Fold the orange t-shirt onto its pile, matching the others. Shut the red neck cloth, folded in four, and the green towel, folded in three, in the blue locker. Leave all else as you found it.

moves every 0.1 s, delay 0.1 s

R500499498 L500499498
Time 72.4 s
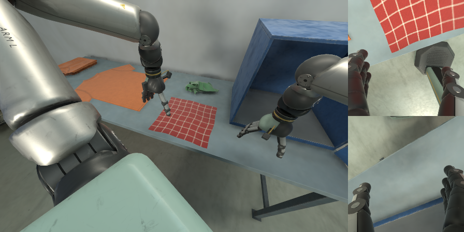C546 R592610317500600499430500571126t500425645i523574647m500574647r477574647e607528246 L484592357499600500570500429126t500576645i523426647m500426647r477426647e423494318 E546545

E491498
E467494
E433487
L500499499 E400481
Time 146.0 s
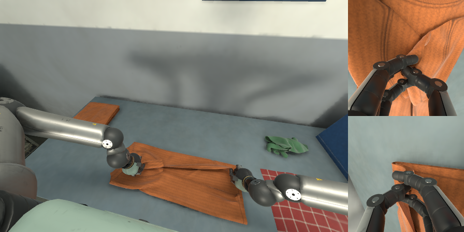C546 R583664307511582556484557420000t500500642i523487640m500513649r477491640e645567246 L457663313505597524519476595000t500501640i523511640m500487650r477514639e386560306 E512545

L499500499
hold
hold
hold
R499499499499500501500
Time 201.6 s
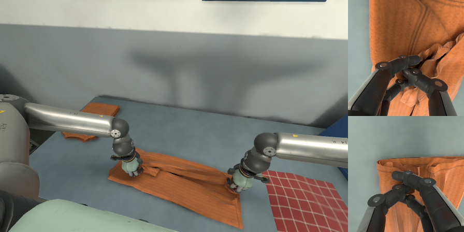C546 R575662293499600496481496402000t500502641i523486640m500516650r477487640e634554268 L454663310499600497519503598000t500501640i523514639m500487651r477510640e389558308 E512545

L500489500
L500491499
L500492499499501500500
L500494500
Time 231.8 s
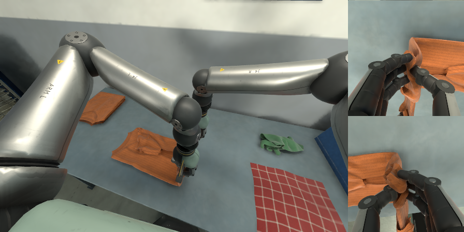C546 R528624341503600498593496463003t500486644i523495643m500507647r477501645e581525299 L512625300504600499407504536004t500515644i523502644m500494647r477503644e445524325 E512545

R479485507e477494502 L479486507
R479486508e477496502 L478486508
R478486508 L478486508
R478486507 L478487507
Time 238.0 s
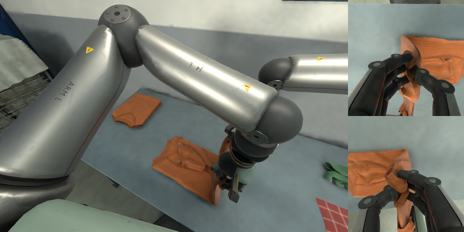C546 R573612321502600498587497450003t500486644i523495643m500507647r477501645e620515271 L550612282503600498413504550004t500515644i523502644m500494647r477503644e483516312 E512545

R512499492 L510499492500501499500 B503511504
R511499493500501500500 L510500494 B502510504
R510499494 L509499494500501500500 B502509504
R508499494500501500500 L508499493 B502508503
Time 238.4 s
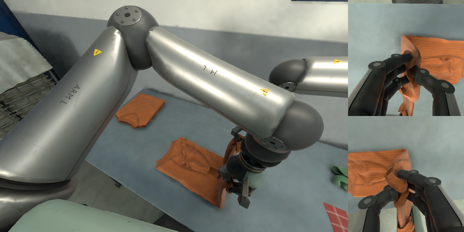C546 R578612318502600498586497449003t500486644i523495643m500507647r477501645e623516268 L555612280503600498414504551004t500515644i523502644m500494647r477503644e488516310 E512545

R508499494 L507499494 B502508503
R506498495 L505499495500501500500 B501507503
R505498496 L503499496 B501506502
R504499496 L503499496 B501504502
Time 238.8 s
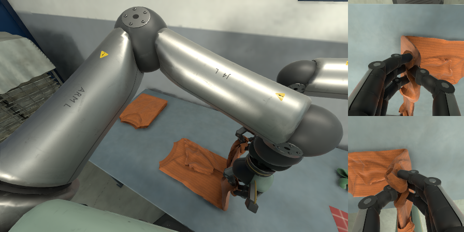C546 R581612317502600498586497449003t500486644i523495643m500507647r477501645e626517265 L557612278503600498414504552004t500515644i523502644m500494647r477503644e491517309 E512545

R503500496500501500500 L503499497 B501503501
R502500498 L502500498 B501502501
R501499498 L501500498 B501502501
hold
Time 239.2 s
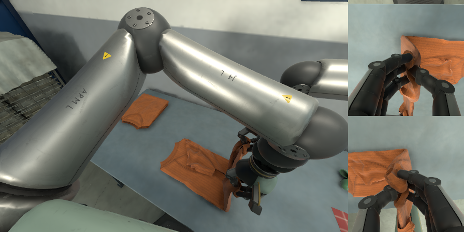C546 R582612316502600498585497448003t500486644i523495643m500507647r477501645e626517264 L558613278503600498414504552004t500515644i523502644m500494647r477503644e491517308 E512545

hold
hold
hold
hold
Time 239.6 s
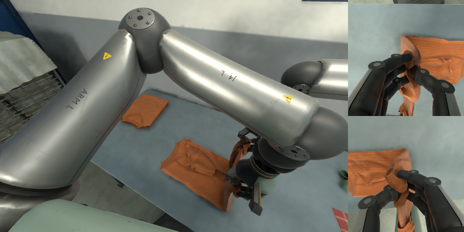C546 R582612316502600498585497448003t500486644i523495643m500507647r477501645e626517264 L558612278503600498414504552004t500515644i523502644m500494647r477503644e491517308 E512545

hold
hold
hold
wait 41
R496501501 L496501501
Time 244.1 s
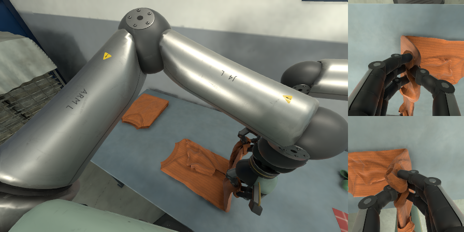C546 R582612316502600498585497448003t500486644i523495643m500507647r477501645e626517264 L558613278503600498414504552004t500515644i523502644m500494647r477503644e491517308 E512545

R493503503 L493504503
R490505505500500499500 L490507505
R487508507 L487509506500500499500
R484510508500500499500 L484511508
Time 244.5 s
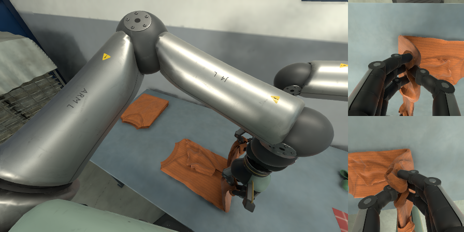C546 R578615318503600498585496448003t500486644i523495643m500507647r477501645e623518269 L555616280504600498415504552004t500515644i523502644m500494647r477503644e488519311 E512545

R482511509 L483512509499500499500
R482511510500500499500 L483513509
R483512509 L483514509500500499500
R483513509500501499500 L483514510
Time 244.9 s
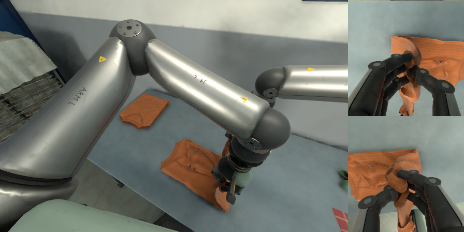C546 R571620322505600497586495448003t500486644i523495643m500507647r477501645e617520277 L548622284505600497415506552004t500515644i523502644m500494647r477503644e482522316 E512545

R483513509500501499500 L483514509500500499500
R482514510499500499500 L483514509
R482514510500500499500 L482515509499500499500
R483513509500500498500 L483514509499500498500e482507509
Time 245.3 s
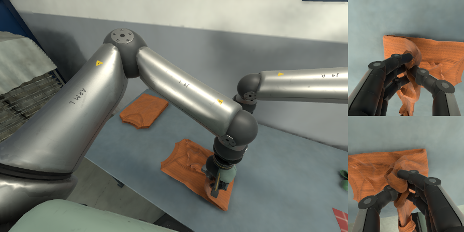C546 R563628327507600496585492448003t500486644i523495643m500507648r477501645e610523285 L540629289507600496415508552004t500515644i523502644m500494647r477503644e475526321 E512545

R484514508 L483515509
R484514508500500499500 L484514508499500499500
R484515508499500498500 L484515508499500498500
R484515509 L484515509499500498500
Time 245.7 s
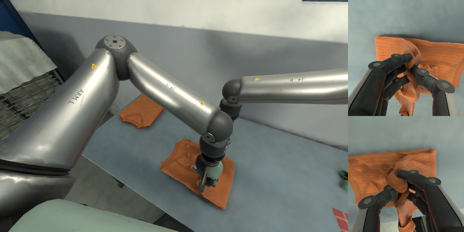C546 R558633331509599495585490448003t500486644i523495643m500507648r477501645e601527292 L534635293509599495415510552004t500515644i523502644m500494648r477503644e468530324 E512545

R484516509499500499500 L483515509
R484515509500500498500e476510514 L484515509499500498500
R484515508500500498500e475510513 L484515508
R483514508500500499500e476512512 L483515508499500498500
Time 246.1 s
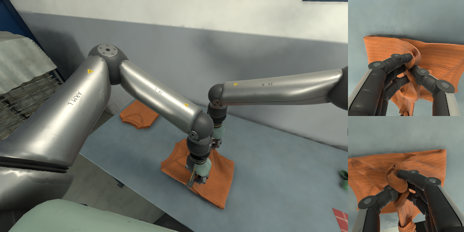C546 R550641335512599493585487449003t500486644i523495643m500507648r477501645e592532297 L527643297511599493416513552004t500515644i523502644m500494648r477503644e460535327 E512545

R484515508499500499500 L484515508
R484514509499500498500 L484514509500500498500
R484514509 L484514509499500498500
R484514509500501498500 L484514509499500498500
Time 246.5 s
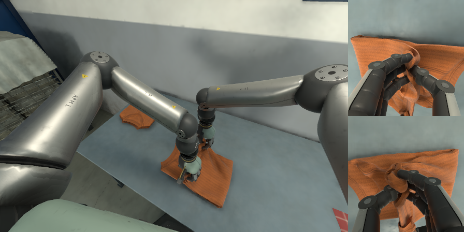C546 R544647339513599492584484449003t500486644i523495643m500507648r477501645e581538302 L521649301514599491416516552004t500515644i523502644m500494648r477503644e451540329 E512545

R484514509499501498500 L484514510499500498500e480508501
R484513509499500498500 L484514509
R485513508 L484513509499499498500
R486512507500500499500 L486512508
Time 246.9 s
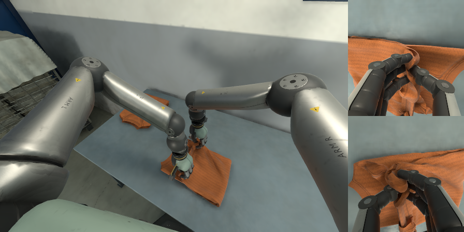C546 R537654344516598490584481449003t500486644i523495643m500507648r477501645e570544305 L513656306517598490416520551004t500515644i523502644m500494648r477503644e442544329 E512545

R488509506500500499500 L489509506500500499500
R492506504500500499500 L493506504
R496504502 L495504502500500499500
hold
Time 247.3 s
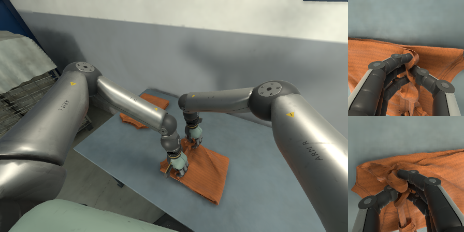C546 R534657346518598489583479449003t500486644i523495643m500507648r477501645e563547305 L510659308518598489417521551004t500515644i523502644m500493648r477503644e437546329 E512545

R500500499500500500500 L500500499500500500500
hold
hold
hold
R500499499500500501500t500522488i500497497m500484492r500492495 L500499499500500501500t500478489i500505497m500515493r500506496
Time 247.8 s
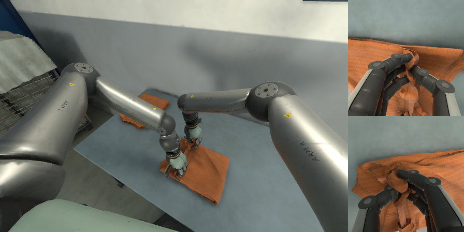C546 R533657346518598489583479449003t500486644i523495643m500507648r477501645e563548305 L510659308518598489417521551004t500515644i523502644m500493648r477503644e437546329 E512545

R499499499501500502500t500505497i500514503m500502498r500509500 L499499499501500502500t500495496i500488501m500498497r500488501
R499499499502500503500t500484501i500532504m500515499r500524502 L499499500502500503500t500515500i500471503m500481499r500473502
R499499500503500504500t500476501i500536503m500522499r500527501 L499499500503500504500t500523501i500467502m500475499r500470502
R500499501503500505500t500472502i500531501m500522500r500523501 L499499501503500505500t500526502i500473501m500476500r500475501
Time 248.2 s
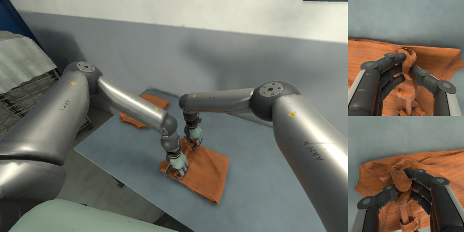C546 R533657346514599492584484449024t500477644i523519647m500519647r477519647e566547305 L509659308514599492416516551026t500523644i523479647m500480647r477482646e440545329 E512545

R498499500503500506500t500483501m500518500r500518500 L498500500504500506500t500515501i500484500m500484500r500481500
R498499500504500506500t500493500i500508500m500510500r500510500 L497500500504500507500i500493500r500489500
R498499501504500506500i500502500 L497500500504500507500m500497500
R498499501504500506500 L498500501504500506500r500498500
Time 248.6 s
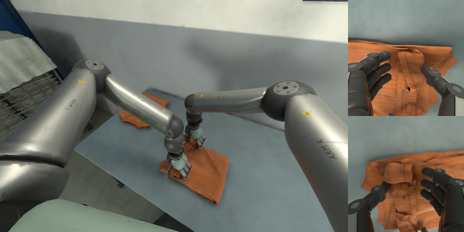C546 R531657347505600497585494448056t500462645i523536647m500535647r477535647e574547305 L508659309505600497415505552056t500538645i523464646m500464647r477464647e447543329 E512545

R497499500504500507500 L498500501504500506500
R497499500503500507500 L497499501503500506500
R498499501503500506500 L498499500503500506500
R498499500503500505500 L498500500503500505500
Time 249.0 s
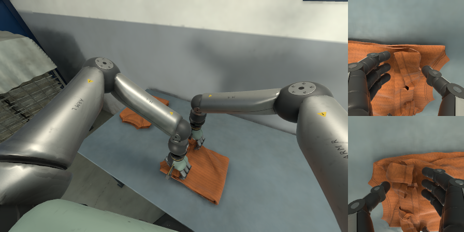C546 R530657348496600502585504448056t500462645i523536647m500536647r477536647e581547303 L506659310496600502415495552056t500538645i523464646m500464647r477464647e454542329 E512545

R498499500503500504500 L498500500503500504500
R498499500502500503500 L498500500502500503500
R499499499501500502500 L499500500501500502500
L499499499
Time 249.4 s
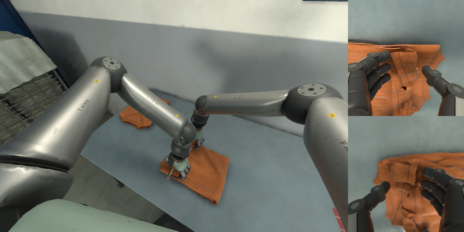C546 R529657348491599505585510448056t500462645i523536647m500536647r477536647e585547302 L506659310491599505415490552056t500538645i523464646m500464647r477464647e458542328 E512545

hold
L500499499
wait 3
R499499500
L499500499
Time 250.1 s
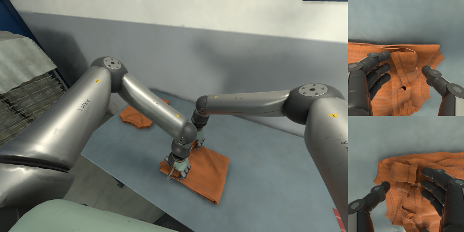C546 R529657348491599505585510448056t500462645i523536647m500536647r477536647e585547302 L506659310491599505415490552056t500538645i523464646m500464647r477464647e458542328 E512545

hold
hold
hold
R501500498501500501500 L501500499501500501500
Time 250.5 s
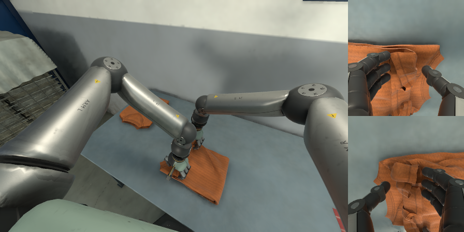C546 R529657349491599505585510448056t500462645i523536647m500536647r477536647e585547302 L505659310491599505415490552056t500538645i523464646m500464647r477464647e458542328 E512545

L502501498
R502501497502501502500 L502502497502500502500
R502501498502501502500 L501503498502500502500e512500498
R498500500501500502500 L498502501
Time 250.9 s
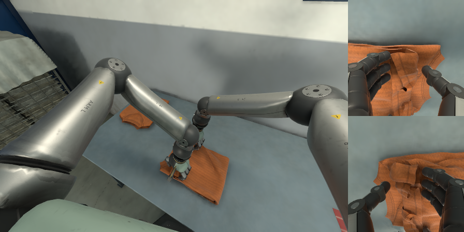C546 R529658348488599507584514448056t500462645i523536647m500536647r477536647e587548302 L506660310488599507416486552056t500538645i523464646m500464647r477464647e462542328 E512545

R493499503 L493499503501500501500
R491499504 L490499504
R490498504 L490499505
R492497504 L492498504
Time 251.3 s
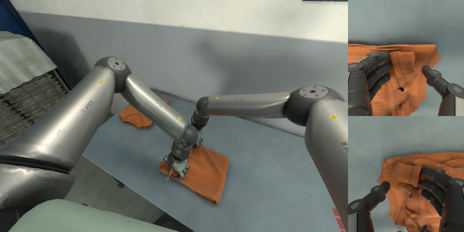C546 R526657350488599507584514448056t500462645i523536647m500536647r477536647e585549302 L502660312488599508416485552056t500538645i523464646m500464647r477464647e460542328 E512545

R492496504 L493496503
R492496504 L493495503
R493495504 L492495504
R493495503 L492496504
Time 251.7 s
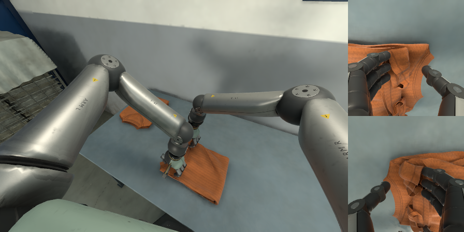C546 R523656352488599507584514448056t500462645i523536647m500536647r477536647e581549303 L499659314488599508416485552056t500538645i523464646m500464647r477464647e456540328 E512545

R492495504 L492496504
R492496504 L492496504
R492496504 L492496504
R493497503 L493497503
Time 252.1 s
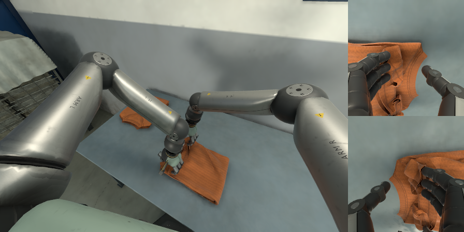C546 R519655354488599507584514448056t500462645i523536647m500536647r477536647e578548304 L496657316488599508416485552056t500538645i523464646m500464647r477464647e451539328 E512545

R495497502 L495498502
R497498501 L497498501
R498498500 L498498501
hold
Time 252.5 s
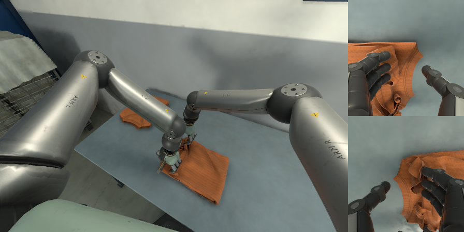C546 R518654355488599507584514448056t500462645i523536647m500536647r477536647e576548304 L494657317488599508416485552056t500538645i523464646m500464647r477464647e449538328 E512545

R500499499
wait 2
R500497499 L500497499
R499494499 L500494499
R499490500 L500490498
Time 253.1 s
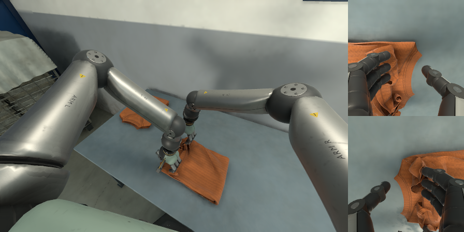C546 R517653355488599507584514448056t500462645i523536647m500536647r477536647e576548304 L494655317488599508416485552056t500538645i523464646m500464647r477464647e449537328 E512545

R498487500 L500487498
R498484500 L500485499e495487498
R498483499 L500484499e494487498
R498485500 L500485499e495489498
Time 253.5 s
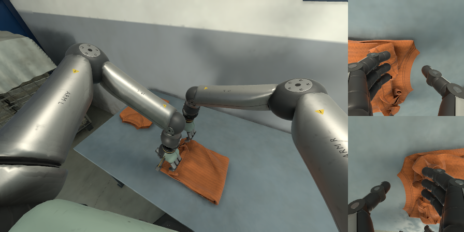C546 R516646356488599507584514448056t500462645i523536647m500536647r477536647e576544304 L494649317488599508416486552056t500538645i523464646m500464647r477464647e447533327 E512545

R498488500500500499500 L500488499500499500500e496491498
R499491500 L500491499
R499493499 L500494499
L501497499
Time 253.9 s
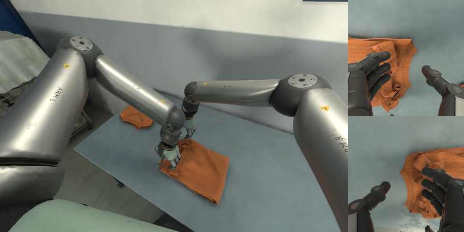C546 R516643356489599507584514448056t500462645i523536647m500536647r477536647e575542304 L494646317488599508415486551056t500538645i523464646m500464647r477464647e446529326 E512545

hold
hold
hold
B499499497
B496496485
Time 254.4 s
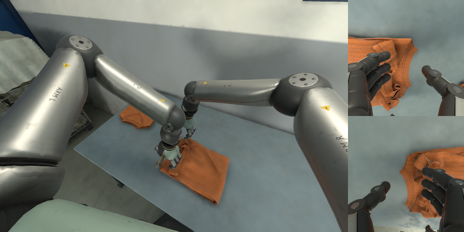C546 R516643356489599507584514448056t500462645i523536647m500536647r477536647e575541303 L494646317488599508415486551056t500538645i523464646m500464647r477464647e447529326 E512545

R501499499 B491492467
L503498497500501500500 B487489452
B486488446
B487488449
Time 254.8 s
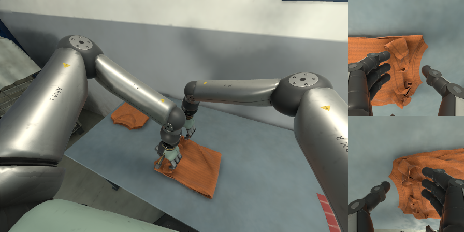C546 R516643356488599507584514448056t500462645i523536647m500536647r477536647e575541304 L494645317488599508416486552056t500538645i523464646m500464647r477464647e446529326 E512545

L498500500 B489490459
B494495477
R497500500
hold
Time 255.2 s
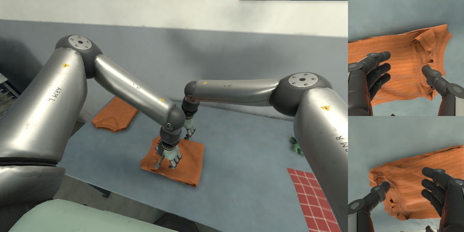C545 R515643357488599508584514448056t500462645i523536647m500536647r477536647e573542305 L494645318488599508416486552056t500538645i523464646m500464647r477464647e445529327 E512545

hold
hold
hold
R505500496501499501500t500502500i500498500m500498500r500498500 L506500496500499501500t500498500i500502500m500502500r500502500
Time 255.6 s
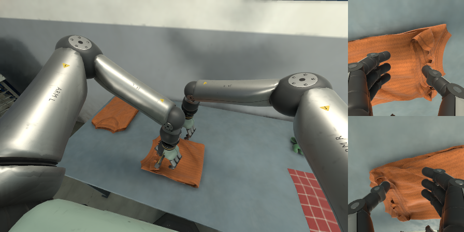C546 R516643356489599507584514448056t500462645i523536647m500536647r477536647e575541304 L494646317488599507416486552056t500538645i523464646m500464647r477464647e446529326 E512545

R508502495t500501500i500499500m500499500r500499500 L510502495501498501500t500499500i500501500m500501500r500501500
R512504493500498502500t500509499i500496499m500496499r500495499 L516503493501498502500t500492499i500504499m500504499r500504499
R516505491501497503500t500501500i500498500m500499500r500498500 L521504491501497502500t500499500i500501500m500501500r500501500
R521507489502496503500t500503500i500498500m500498500r500498500 L526505488501496503500t500498500i500501500m500501500r500501500
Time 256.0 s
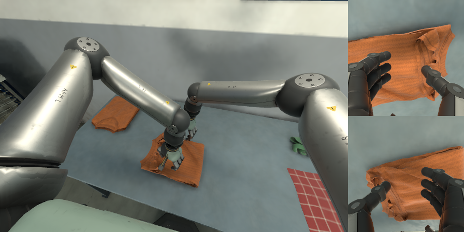C546 R520644354486599508585516450050t500466645i523534646m500534646r477533646e582542302 L499647315486599508415484549051t500535644i523467646m500467646r477466646e455531326 E512545

R523508487502495503500t500512498i500493499m500493499r500493499 L530506487502496503500t500489498i500506499m500506499r500506499
R524508487501495503500t500501500i500499500m500499500r500499500 L531506487502495503500t500499500i500501500m500501500r500501500
R523507488501496503500t500498500 L530506487501495503500t500495500i500503500m500503500r500503500e541510491
R523508488502496503500t500495501m500502501 L530506487501496503500t500504501i500498501m500498501r500499501e540507489
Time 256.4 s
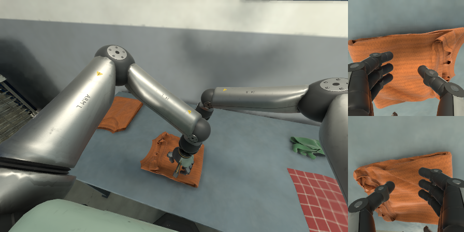C546 R529648350481598509588521457042t500471644i523531646m500531646r477530646e595543299 L512650311481598509412479543043t500530644i523469646m500469646r477469646e473536324 E512545

R522508488502495503500i500501500 L529506487502496503500e538510488
R522508488501495503500 L529506487502495503500
R522508488501496503500 L529506488501495503500
R519507489501496503500 L525505489501496502500
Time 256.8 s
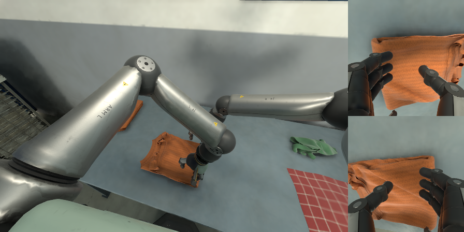C546 R539652345476597510589526464048t500467645i523532646m500532647r477531647e606545293 L525653305475596509411474536047t500533645i523468647m500468647r477468647e489541318 E512545

R515505491501497503500 L520504491501497502500
R510503494501498502500 L513503493501498501500
R505501496 L507501496501499501500
R501500498500499500500 L502500498
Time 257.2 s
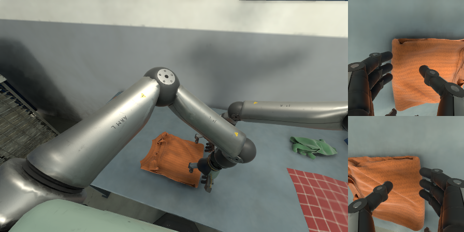C546 R545654342472595510590530468048t500467645i523532646m500532647r477531647e612547290 L533655302472595510410470532048t500533645i523468647m500468647r477468647e496544314 E512545

hold
hold
hold
hold
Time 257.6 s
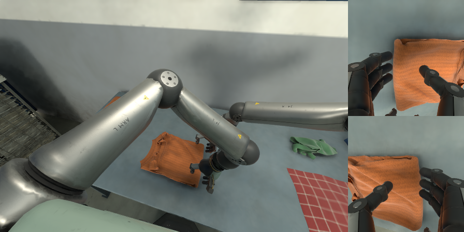C546 R545655342472595510590530468048t500467645i523532646m500532647r477531647e612547289 L533655302472595510410470532048t500533645i523468647m500468647r477468647e497544314 E512545

hold
L499499500
R498499499 L498499500
L498499500
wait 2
R499501500 L499501499
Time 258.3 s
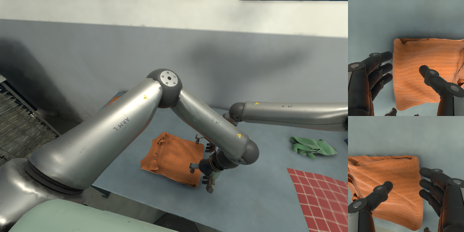C546 R545655342472595510590530468048t500467645i523532646m500532647r477531647e612547289 L533655302472595510410470532048t500533645i523468647m500468647r477468647e496544314 E512545

R500503500 L499504499
R501506499 L499508500
R501509499500500499500 L499510500500500499500
R500512499 L499512499
